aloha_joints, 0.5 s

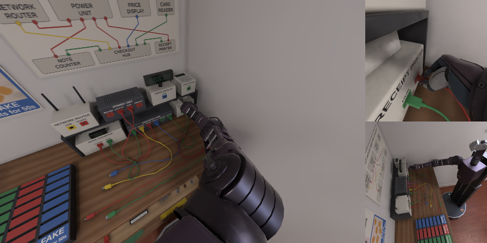R joints 31 50 -17 46 6 -54 121, 489 -650 46, 54 -22 -81, -39 -92 -1, 0, tips 12 31 104, 13 50 107, 5 38 52, -8 36 47, -18 35 42. Torso joints 699. Base. Head -52 45. Camera 99 -68 623, 44 -56 -71, -79 -61 0
[0.541, 0.869, -0.299, 0.796, 0.097, -0.948, 2.113, 0.00, 0.012, 0.031, 0.104, 0.013, 0.050, 0.107, 0.005, 0.038, 0.052, -0.008, 0.036, 0.047, -0.018, 0.035, 0.042, 0.699, 0.000, 0.000, 0.000, -0.908, 0.784]

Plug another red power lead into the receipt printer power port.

[0.450, 0.917, -0.264, 0.934, 0.136, -1.011, 2.130, 0.23, 0.013, 0.019, 0.105, 0.012, 0.062, 0.105, 0.005, 0.038, 0.057, -0.008, 0.034, 0.052, -0.018, 0.034, 0.047, 0.699, 0.000, 0.000, 0.001, -0.906, 0.784]
